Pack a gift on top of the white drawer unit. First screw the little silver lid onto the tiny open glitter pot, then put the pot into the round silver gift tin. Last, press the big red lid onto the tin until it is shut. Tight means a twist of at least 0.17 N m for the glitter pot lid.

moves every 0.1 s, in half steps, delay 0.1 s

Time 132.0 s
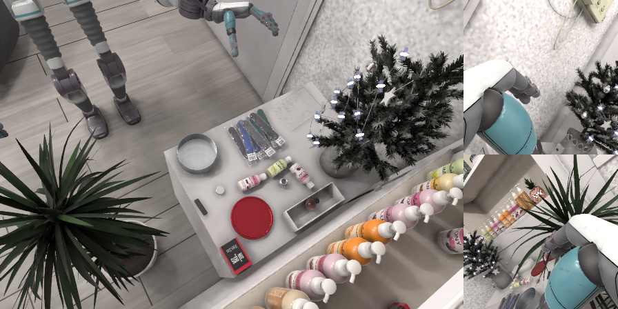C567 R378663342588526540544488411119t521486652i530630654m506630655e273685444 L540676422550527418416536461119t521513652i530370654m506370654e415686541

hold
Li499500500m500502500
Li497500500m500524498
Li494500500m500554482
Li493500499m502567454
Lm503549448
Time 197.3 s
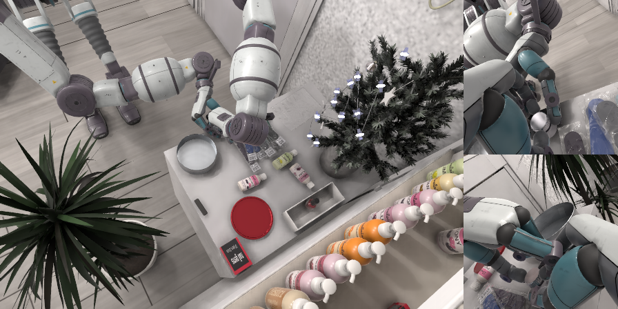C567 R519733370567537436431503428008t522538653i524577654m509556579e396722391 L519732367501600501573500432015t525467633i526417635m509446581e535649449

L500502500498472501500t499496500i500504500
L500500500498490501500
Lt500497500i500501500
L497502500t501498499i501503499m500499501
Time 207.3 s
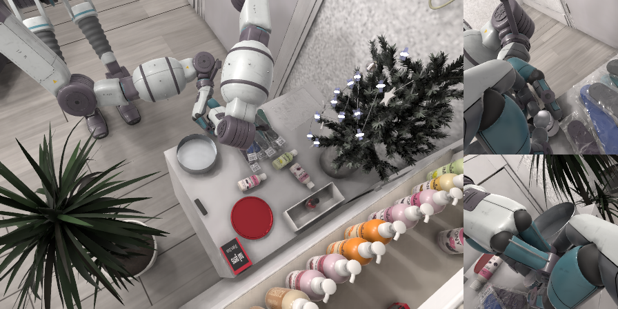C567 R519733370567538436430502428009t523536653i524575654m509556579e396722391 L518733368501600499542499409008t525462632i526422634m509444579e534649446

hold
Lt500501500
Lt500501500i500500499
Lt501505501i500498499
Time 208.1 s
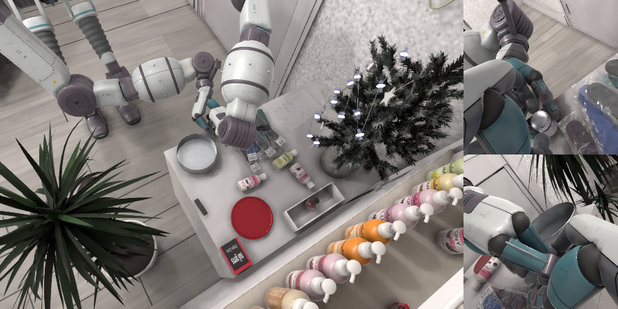C567 R519733370567537436430503428009t523537653i524575654m509556579e396722391 L519733368500600499542499409019t524470633i525415634m509446585e534649446

Rt500517496i501489497m500501498 L500498500500482500500m499500505e502494503
Rt500514496i501490497m500500499 L499496498500464500500m499500504
Rt500516496i502487496 L500498497500444500500
Rt501519494i503483494m500499501 L500502497498434501500i500499500
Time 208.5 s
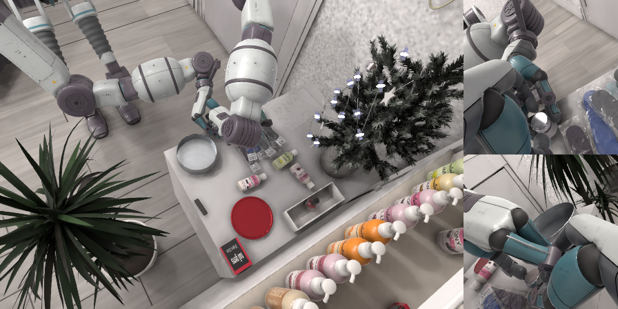C567 R519733370568537436431503428009t523537653i524577655m509557577e396722391 L519732367501600500557499418020t524470633i525412636m508446592e535648447

Rt501520494i503482494 L503502500498442501500i499500500e510504538
Rt501522493i503480493 L503502500498460501500i500501500
Rt501525492i503477492 L499502498498478501500m501499501
Rt502528490i504474490 L499502498
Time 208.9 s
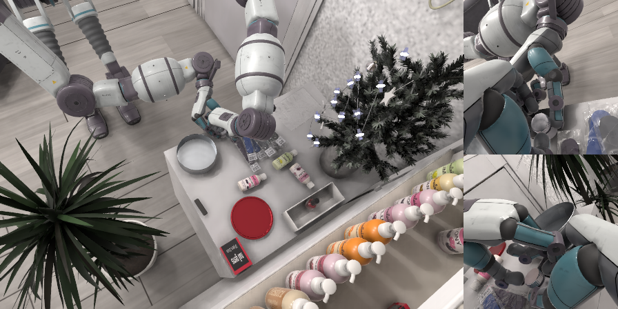C567 R519733370568537436431503428009t523537653i524577654m509556578e396722391 L519732367500600500583500444020t524470633i525412635m508446592e536650453

Rt502530489i505473489 Li500501500
Li500501500
L497502500t499499500i500502500
L497502502t500498499i501502499m500500499
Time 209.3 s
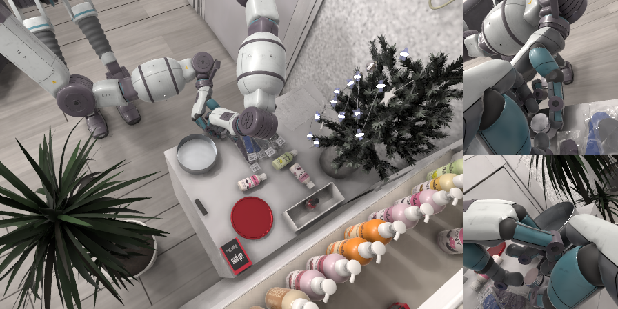C567 R519733370568537437431503428008t523538653i527577655m509556578e396722391 L519732367499600499584500445019t524469633i525413635m509446593e536650455

L498504504t500501500i500501500m500500501
L498504504t500498500i500503500m500500501
Lt500496500i500505500
Lt500496500
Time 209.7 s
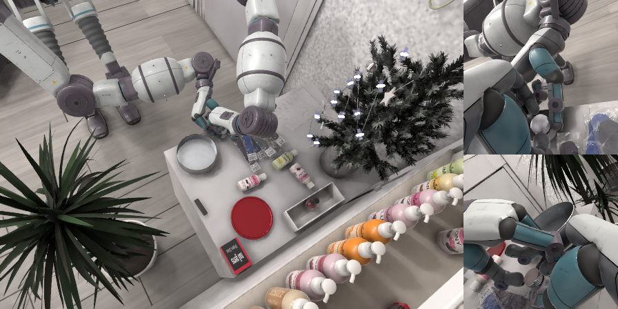C567 R519733370568537436430503428008t522538653i527577655m509556578e396722391 L519732368499600499584500445017t524468633i525416635m509447592e537650455

Lt500497500i501505500
L498504501t500502500i501505500
Rt504529490 Lt500501500i500501500
Lt501494497i501506497m500499498
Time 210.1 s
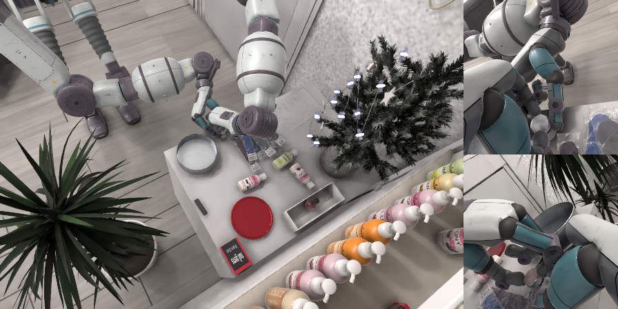C567 R519733370568537436430503428008t522538653i528577655m509556578e396722391 L519732368499600499584500445012t524466633i526421635m509447593e537650455

Lt501486495i502511494m500500496
Lt502483493i503515492
Lm500500496
L498508501t502483493i503516493m500500496
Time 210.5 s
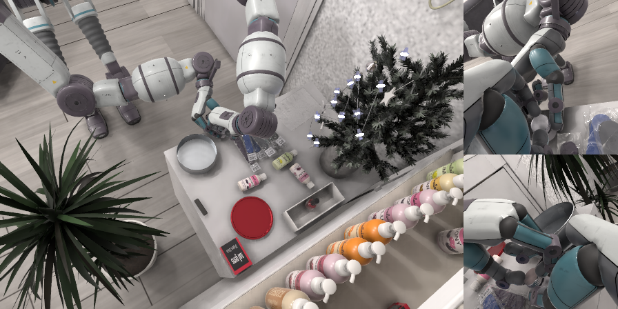C567 R519733370568537436430503428008t523539653i528577655m509556578e396722391 L519732368499600499584500445010t524465632i527422634m509446589e537650455

L498510501m500500496
L500512503m500500496
Rt505529490i501472489 L501514502m500500496
hold
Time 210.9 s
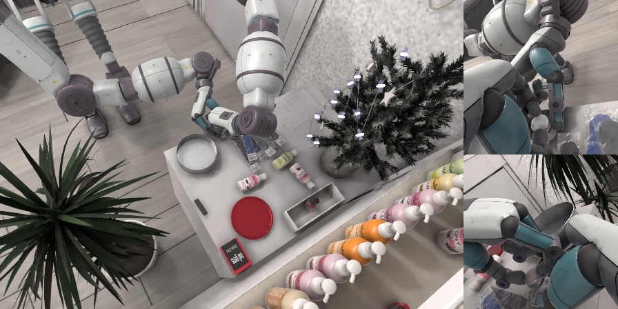C567 R519733370567537436430503428008t523539653i527577655m509556578e396722391 L519732368500600499584500445010t525464632i527422634m509446584e537650455

L500514503m500500497
Rt505525491i503476491
Rt504518495i502483495m500500499 Lm500499498
Rt502510497i501490497
Rt501503499i501497499m500501500
Rt500500499i501500500m500500501 Lm500499499
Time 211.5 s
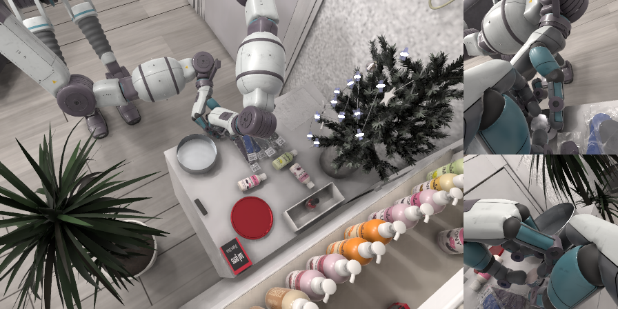C567 R519733370567537436431502428008t523538653i523578655m509556578e396722391 L519732368500600499584499445010t524464632i527422635m509445580e537650455

Rt501500500
Rt500499500i500501500
hold
Rt500497500i499503500
Rt500495500i499505499m500499505
Rt499495500m500499507
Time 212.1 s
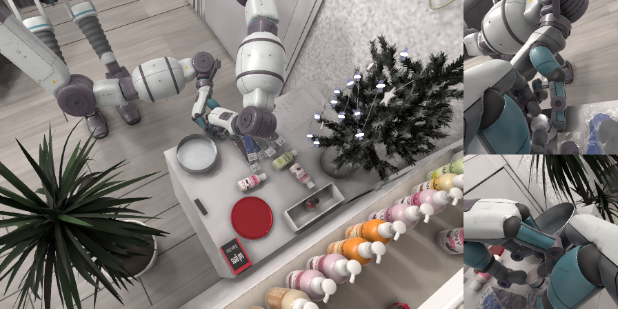C567 R519733370567537436430503428014t523535653i524581655m509556579e396722391 L519732368500600499584499445010t524464632i527422635m509444579e537650455

Rt499498500i499502500m500500507
Rm500500508
R502504499497500502500m500500503
R502506499497500505500t499502500i500499500m500499506
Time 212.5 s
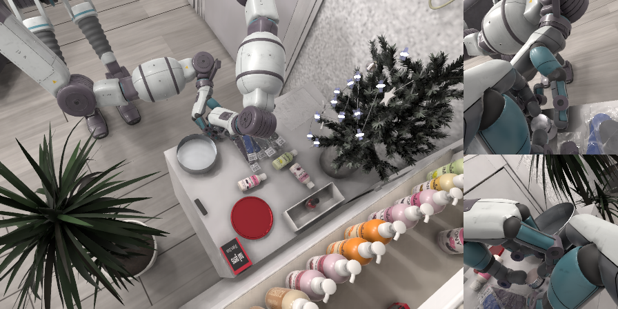C567 R519733370567537436430502428018t522531653i523585655m509555588e396722391 L519732368500600499584499445010t524464632i527422635m509444579e537650455

R500506500t499504500i500496500
Ri501495500
R502504499500500500500t499504500i501495500
Rt499504500i501495500
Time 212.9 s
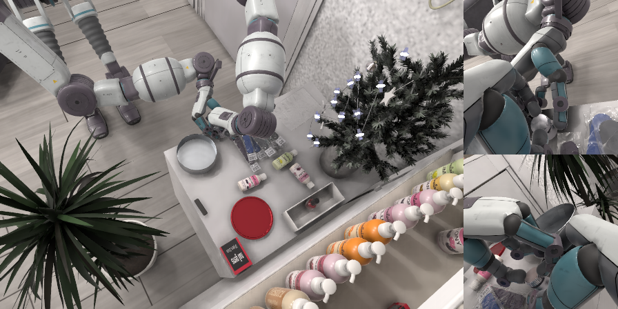C567 R519733371566538436430500428014t523534653i523582655m509554592e396722391 L519732368500600499584499445010t524464632i527422635m509444579e537650455

Ri499500500
Rt498501500
Rt499508498i501491498m500501499
Rt500519494i503478493m500500497
Rt502530489i506469488m500499496
Ri506470488m500500496
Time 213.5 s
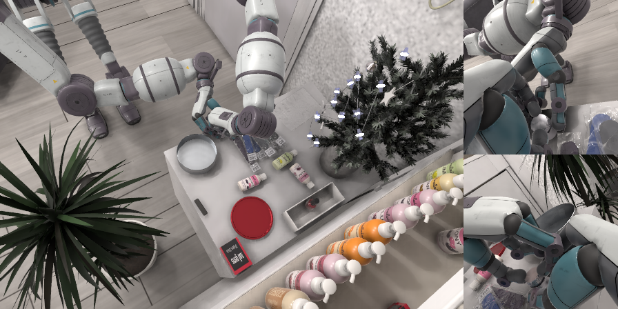C567 R519733370566538435430500428010t523537653i523579655m509554592e397722391 L519732368500600499584499445010t524464632i527422635m509444579e537650455

Rt502529489i505470488m500500496
Rm500500496
Rm500500496
hold
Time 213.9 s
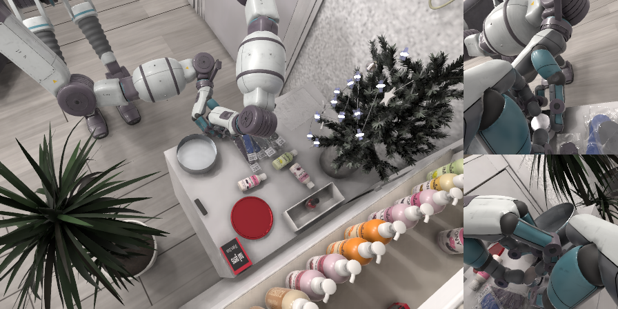C567 R519733370567538436430501428005t524539652i537575655m509554586e396722391 L519731368500600499584500445010t525464632i527422635m509445578e537650455

R502502499500500500500t503528490i491472488m500500496
hold
Rt506528489i494471487m500500496
Ri502471488
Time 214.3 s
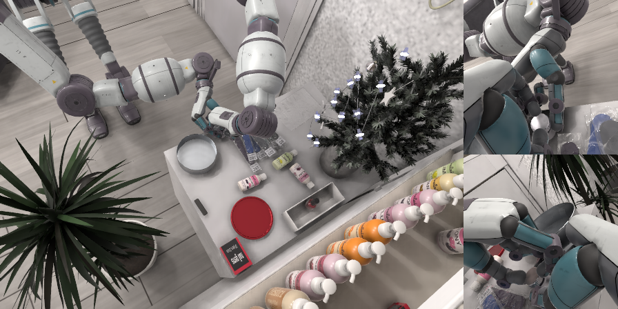C567 R519733370567537436431502428006t521539652i527577655m508554582e396722391 L519732368499600499584500445010t524464632i527422635m509445578e537650455

Rt507529489m500501497
hold
Rt504520494i503481494m500501499
Rt500505499i500496499m500499501
Rt499500500i500501500
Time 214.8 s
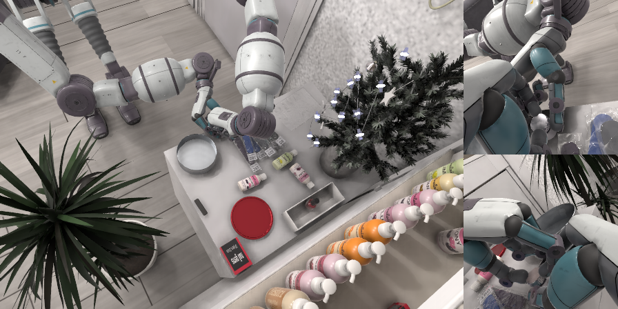C567 R519733370567537436431501428008t524538653i524577655m508556579e396722391 L518732368500600500584500445010t523464632i527422635m509444579e536650455

Rt499499500
Ri500500499
Rt499500500i500500499
Rt499497500i499503500
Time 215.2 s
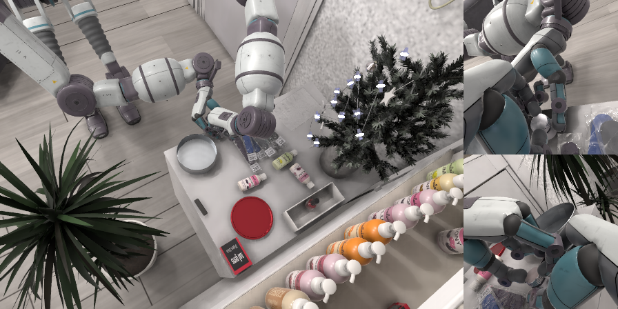C567 R519733370567537436430501428011t523536653i523579655m508554580e396722391 L518732368500600500584500445010t523464632i527422635m509444579e536650455

Rt498493499i498507500m500500506
Rt498493499i499508500m500500507
Rt497493500i499506500m500500507
Rm500501511 L504510502
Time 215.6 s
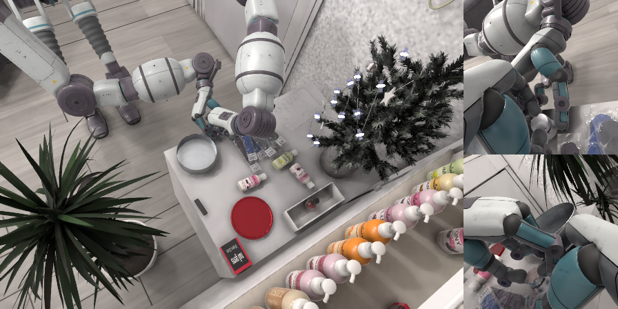C567 R519733370567537436430501428020t523530652i522586654m508554585e396722391 L519732368500600500584500445010t524464632i527422635m509444579e536650455

R503502500t498500500i500501500 L504506502
R503500500500500503500t499507499i501494499m500501503 L504504502t502489496i501511495
Rt500513498i502487498m500499496 L501504502t500497499i500503499
Rt501519496i503482496m500499496 L501504502t500501500i500499500
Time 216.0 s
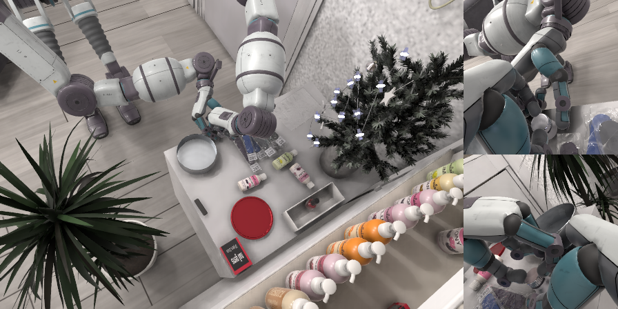C567 R519733370566538436430500428018t522531652i523585654m508555593e396722391 L519732368500600500584500445010t524464632i527422635m509444579e537650455

Rt499496501i499504501m500500499
Rt498492502i498509502m500501503 Lt500502500
R500500500t498491502i498510502 Li500499500
Rt498493501i499504500 Lt500504501i500497500
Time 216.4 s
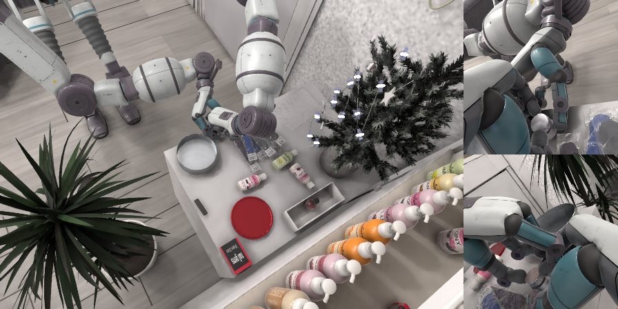C567 R519733370566538436430500428018t522532653i523585655m509554592e396722391 L519732368500600500584500445013t523465632i527420635m509444579e537650455

Rt498495501i500500499 Lt500504500
Ri500498500
Rt498497500 Lt500500499
Lt500498500
Rt498499500
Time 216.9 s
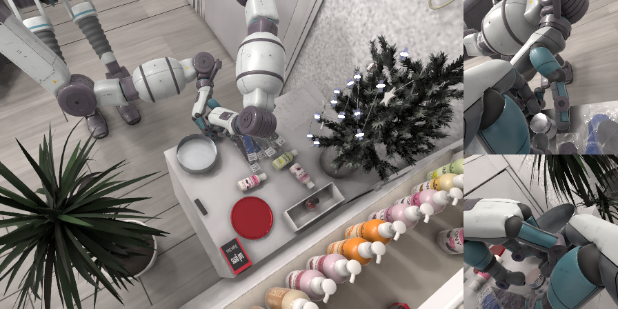C567 R519733370566538436430500428023t522528654i522587655m509554593e396722391 L519732368500600500584500445018t523469632i527417635m509444579e537650455

hold
Rt497500500
hold
Rt497500499
R500502503t497501499
R501502504t498504500i500496500
Rt499505500i501494500 Lm500500501
Rt499505500i501493500 Li499499500m500501506
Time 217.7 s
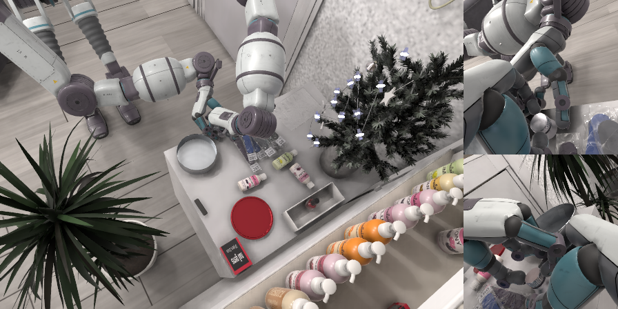C567 R519733371566538436430500428022t522528653i522586655m509554593e397722391 L519732368500600500584500445016t523467632i527417635m509444579e537650455

Rt499506500i501493500 Lt501500501m500502509
Rt499505500i501494500 Li499499500m500502509
Rt499505500i501494500 Lm500502505
Rt499503499i501495499 Lm500500504
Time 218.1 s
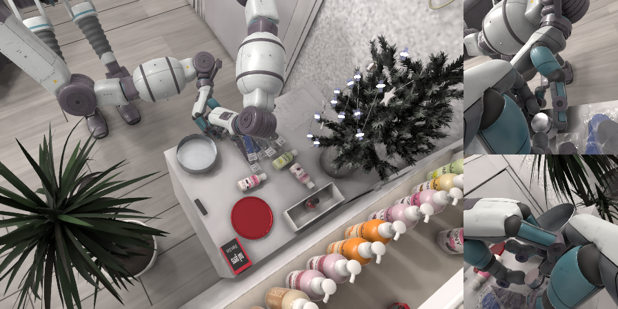C567 R519733371566538436430500428013t523534654i523579656m509554593e396722391 L519732368500600500584500445015t524467633i526416635m509447586e537650455

Rt499507497i501491497m500500497 Lm500499504
Rt500512497i502487496m500499496 Lm500498504
Rt500513497 Lm500497504
Rm500500496
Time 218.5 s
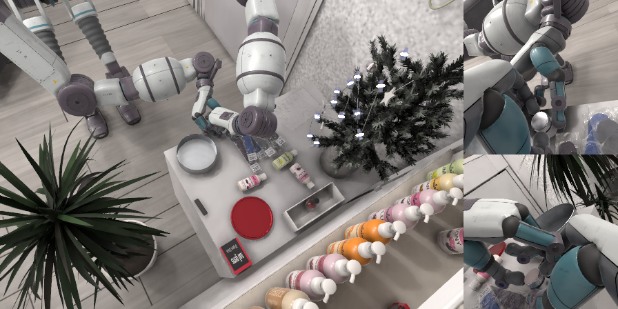C567 R519733371566538436430500428010t523535653i524576655m509554590e396722391 L519732368500600500584500445015t524467633i526416635m509447591e537650455

Rm500500496 Lm500497503
Rm500500496
Rm500500496
hold
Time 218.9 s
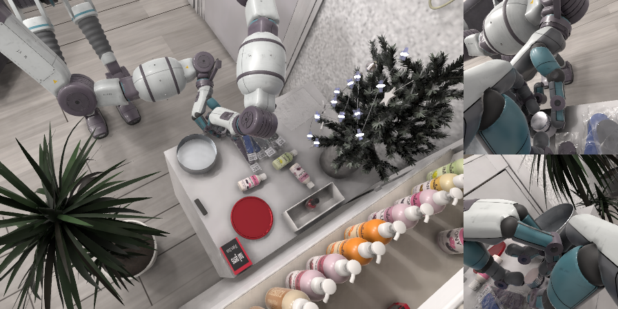C567 R519733371566538435430500428010t523535653i524577655m509554586e396722391 L519732368500600500584500445016t524467633i526416635m509446592e537650455

Rt500516496i503484495m500500496 L496502501500504497500
Rt501525492i504475491m500500496 L495502504500512497500m499498501
Rt501527491i504474490 L495504507500518500500
Rt501527491i504473490m500501498
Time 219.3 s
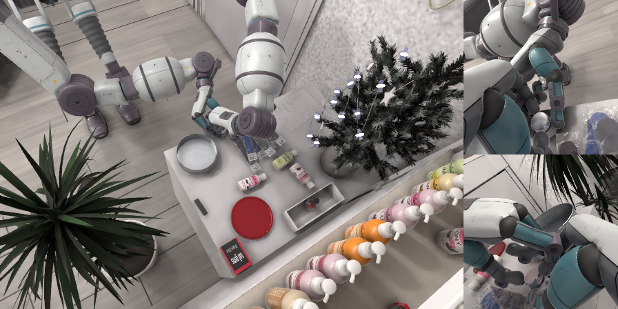C567 R519733371566537435430500428009t523536653i524576655m509554581e396722392 L519732368500600500581500441016t524467633i526416635m508445592e536650455

Rm500501498 Lm500499500
L498504501500502497500
Lt500498500i500502500m500500501
Lt500495500i500505500
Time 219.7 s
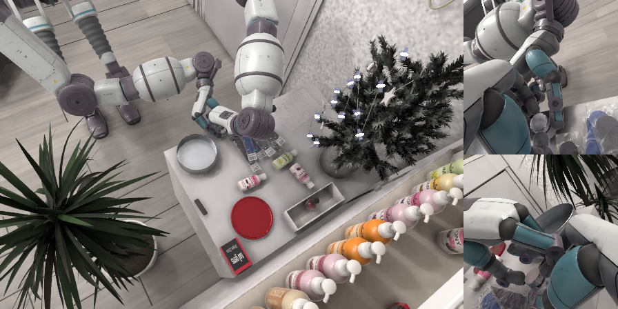C567 R519733371566537435430500428009t523536653i524576655m509555579e396722392 L519732369500600500579500438016t524467633i526416635m508445592e536650454

Lm500501501
Li501505500
Lt500498498i500503498
Lt501492496i502509496m500500497
Lt502486493i503513493m500500496
hold
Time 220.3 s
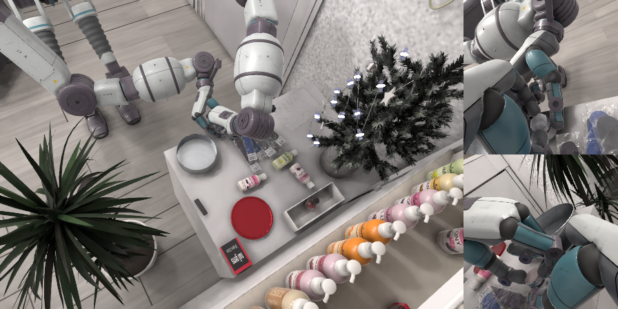C567 R519733371567537435430500428009t523536653i524576655m509555579e396722392 L519732369500600500578500438010t524464633i526421635m508446591e536650454

Lt502485495i502514494m501500496
Lm501500496
hold
Lt502485494m500500496
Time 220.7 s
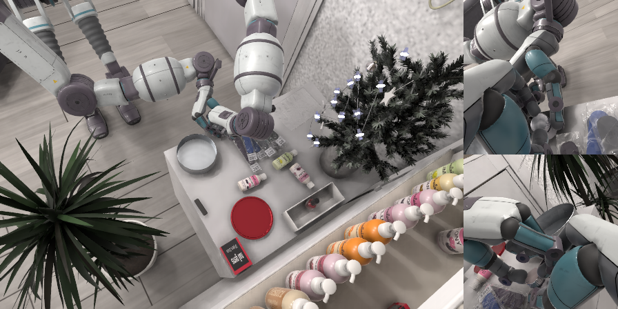C567 R519733371567538436430500428009t523536653i524576655m509555578e396722391 L519732369500600500578500438009t524463633i526421635m509446586e536650454

hold
Lm500500496
L498506501500504500500
L498506501500510500500m500499497
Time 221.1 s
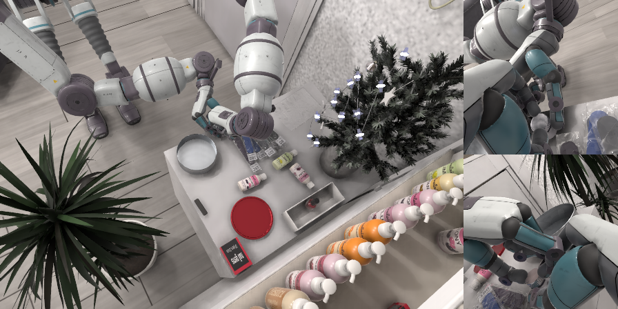C567 R519733371566538436430500428009t522536653i524576655m509555578e396722391 L519732369500600500578499438009t524463633i526421635m509446581e536650454

L498506501500514500500
L498506501500518500500
L498506501500520500500
L500506503500520500500
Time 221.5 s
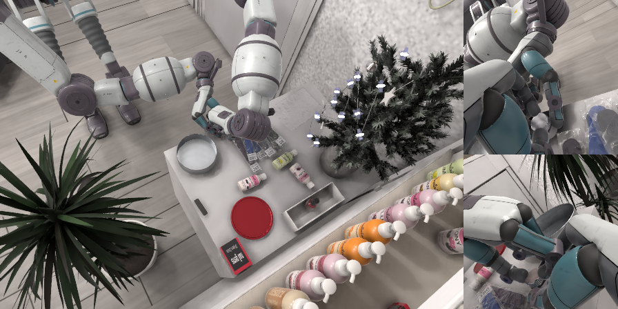C567 R519733371566538435430500428009t522536653i524576655m509555578e397722392 L519732369500600499572499431010t525463633i526421635m509445579e536650453

L500506503500520500500e498494488
L500506503500518500500
L500506500502514499500
L500506500502510499500
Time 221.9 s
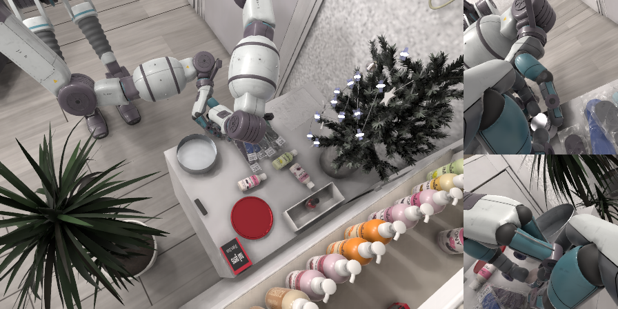C567 R519733371566538435430500428009t522536653i524575655m509555578e397722392 L519732369500600499563499422010t526463633i526421635m509445579e536649451

L500506500500508500500
L498506501500508500500
L498506501500508500500
L500506500500508500500
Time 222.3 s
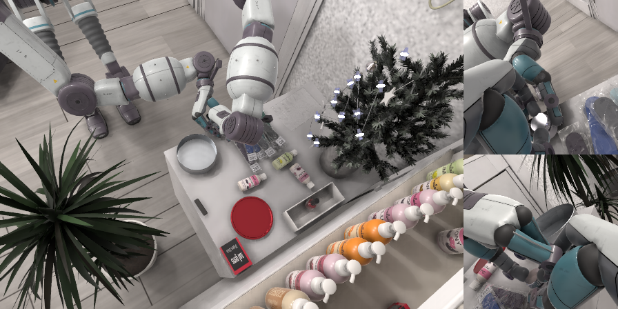C567 R519733371566538435430500428009t523536653i524575655m509555578e397722392 L519732369501600500558499418010t527463633i526421635m509445579e535649450

L501506502500508500500
L501506502500508500500
L500506500500508500500
Rt503528491 L500506500500508500500
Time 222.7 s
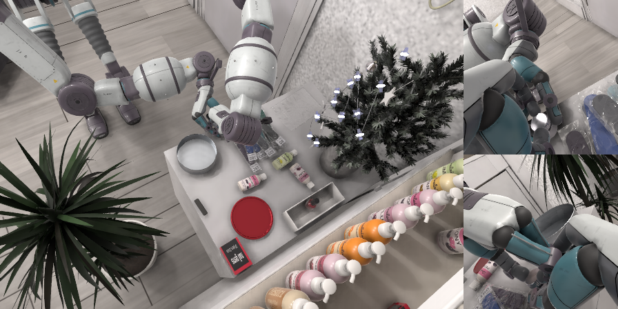C567 R519733371566538435430500428009t523536653i524575655m509555578e397722392 L519732369501600500554499416010t527463633i526421635m509445579e535649449

L498506501500508500500
L498506501500506500500t498486494i503515493m500499499
L500508500501506502500
hold
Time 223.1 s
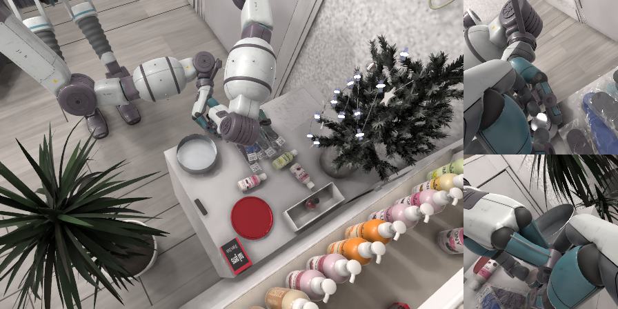C567 R519733371566538435430500429009t523536653i524575655m509555578e397722392 L519732369501600499550499413010t527463632i526421635m509444579e535649449

L498506501500504500500
L500506503500504500500
L500506503500506500500
hold
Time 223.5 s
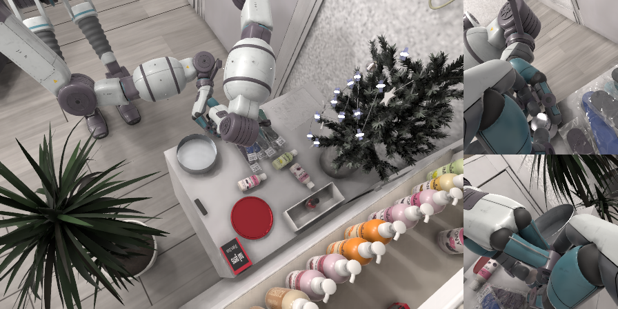C567 R519733371566538435430500429009t524536653i524575655m509555578e397722392 L519732369500600500548500412010t527463632i526421635m509444578e535649448

hold
L500508500500504500500
L500508500500506500500
L498508501500510500500
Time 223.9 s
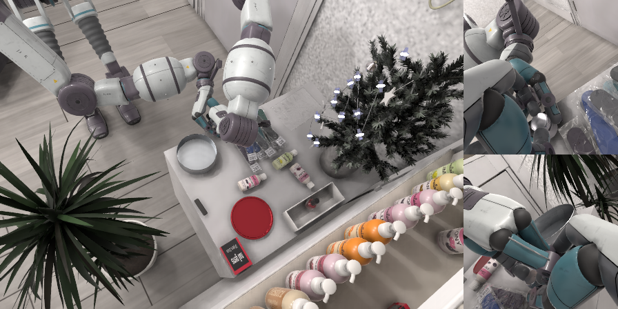C567 R519733371566538435430500429009t524536653i524575655m509555578e397722392 L519732369500600499546499411010t527463632i526421635m509444578e535649448

L500508503500512500500
L500508503500510500500
L498508501500508500500
hold
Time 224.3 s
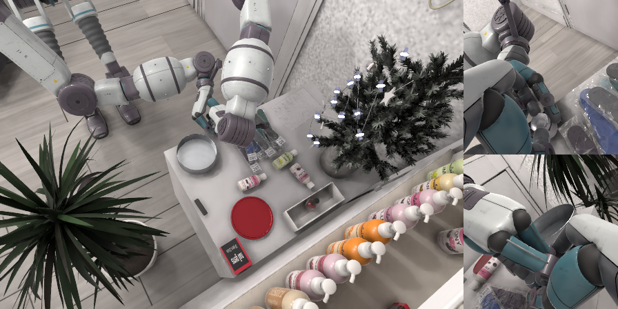C567 R519733371566538435430500429009t524536653i524575655m509555578e397722392 L519732369500600499541499409010t527463632i526421635m509444578e535649448

hold
Rt501529490i505473489 L500506500t498489496i502511495
Rt501531489i505472488 L500504500500500500500t499496499i501504499
L500504500500488500500t500501500i500500501
L503504500501474502500i500499500e502500509
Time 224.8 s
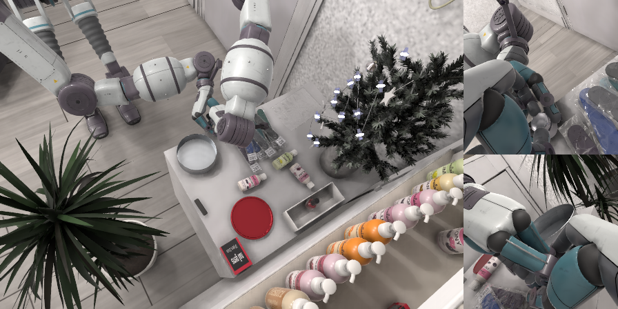C567 R519733371566538435430500429009t524536653i524575655m509555578e397722392 L519732369501600499540499408010t527463632i526421635m509444578e535649448

L503506500501456502500t500501500
L502504499500444500500t500501500i500499499
L502504499498448501500t501502500i500498500
R502502499500500500500 L502504499498462501500t498498500i500502500m500502514e506500523
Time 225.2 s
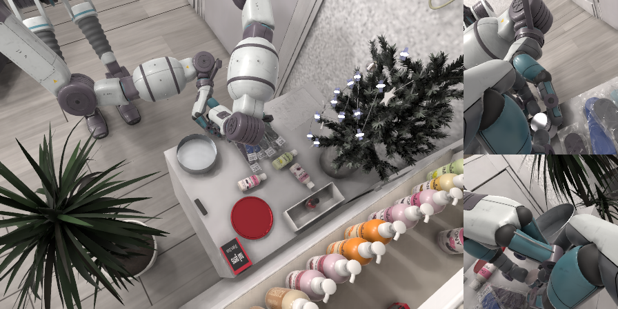C567 R519733371566538436430500428009t524536653i524574655m509556578e396722392 L519732369501600500564500424013t526465633i526420635m509444578e535650451

L500504500498480501500t499490497i501509497m500502512
Lt499483494i502514494m500500505
R502502499 Lt502482493i503516493m500500497
R502502499 L497502500500498500500t502483493m500500496
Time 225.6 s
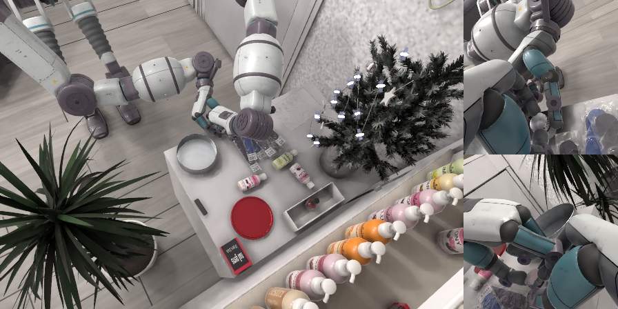C567 R519733371567537436431500428009t524536653i524575655m509556579e396722391 L519733369500600500577500436010t525464632i526421634m509447588e536650453

Lm500500496
Lm500500496
hold
Lm500499497
